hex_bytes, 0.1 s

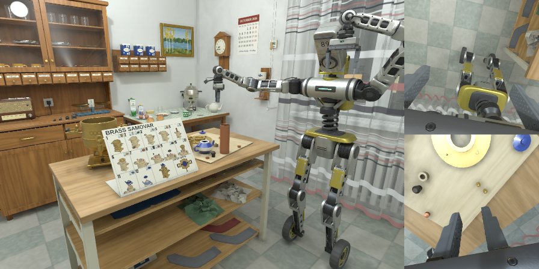R 108 224 1706, 0 100 0, -18 0 98, 28. L 654 -5 1173, 0 100 0, -62 0 78, 110. Base. Camera 524, 0 27 96, 100 1 0

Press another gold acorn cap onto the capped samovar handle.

800800800800800800BEC8008008008008008000007AB800800
